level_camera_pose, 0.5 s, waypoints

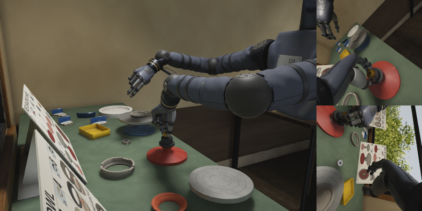R -114 225 1132, -66 75 5, -16 -7 -98, 44, tips 15 17 124, 24 76 125, 6 76 125, -10 41 65, -22 39 59. L 33 335 916, 0 100 -1, 32 -1 -95, 23, tips 14 -27 124, 24 -65 126, 6 -65 125, -10 -40 65, -21 -39 58. Base. Camera 434, 0 24 97, 100 0 0
R472556533434575505484493402044t500500500i500500500m500500500r500500500l500500500 L508584479500600499532499405023t500500500i500500500m500500500r500500500l500500500 B500500500

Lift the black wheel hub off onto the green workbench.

R471556533434575505484493402044i500501500l500500499 L508584479500600500593500464007t502483495i498511497m499509496r500500494l501499496
